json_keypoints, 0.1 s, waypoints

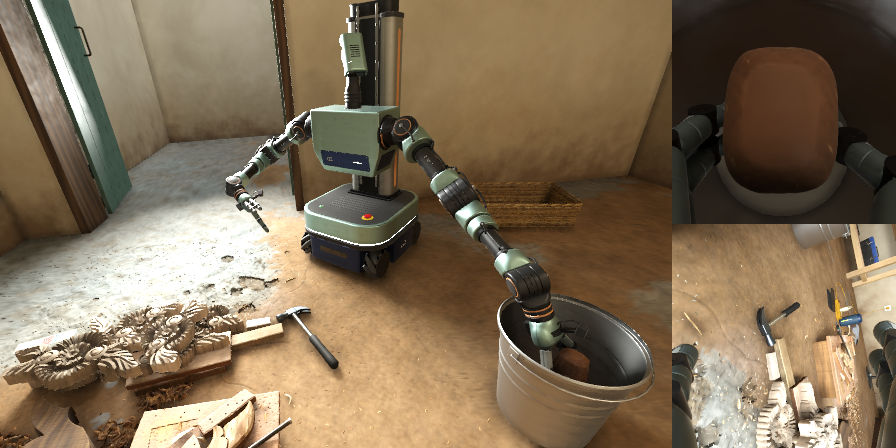R 390 -237 258, 19 90 -39, 43 29 86, 126, tips 0 -75 146, 12 74 147, -12 74 147. L 446 828 139, 10 50 -86, 97 -23 -1, 56, tips 0 35 145, 12 -37 147, -12 -38 146. Camera 1156 739 805, -71 -55 -44, -59 80 -5
{"right": {"points": [367.2, -344.4, 305.3, 358.7, -257.4, 195.4, 421.4, -215.6, 320.5], "thumb": [0.0, -74.9, 145.6], "index": [11.5, 73.6, 146.7], "middle": [-11.5, 73.6, 146.7]}, "left": {"points": [433.6, 768.4, 242.0, 483.2, 819.7, 138.3, 409.2, 837.1, 139.4], "thumb": [0.0, 35.2, 144.9], "index": [11.5, -37.3, 146.6], "middle": [-11.5, -38.4, 146.3]}}

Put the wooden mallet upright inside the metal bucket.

{"right": {"points": [367.9, -344.3, 305.3, 359.3, -257.2, 195.4, 422.0, -215.6, 320.6]}, "left": {"points": [434.0, 768.8, 239.6, 486.7, 819.0, 135.7, 406.3, 837.9, 136.9], "thumb": [0.0, 41.2, 144.9], "index": [11.5, -42.8, 146.5], "middle": [-11.5, -44.0, 146.3]}}
